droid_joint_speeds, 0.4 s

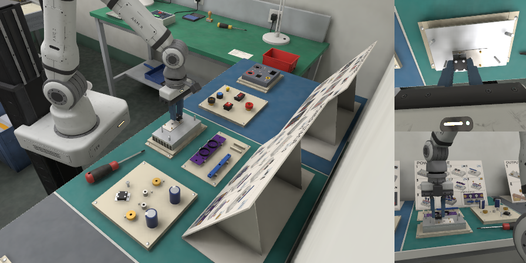R joints -15 8 126 0 46 29, 433 98 73, 0 0 -100, -25 -97 0, 24. Torso joints 418. Camera 790 -610 671, -28 71 -65, 92 39 3

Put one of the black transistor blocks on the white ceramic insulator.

[0.00, 0.01, 0.01, 0.00, -0.02, 0.00, 0.84, 0.000]
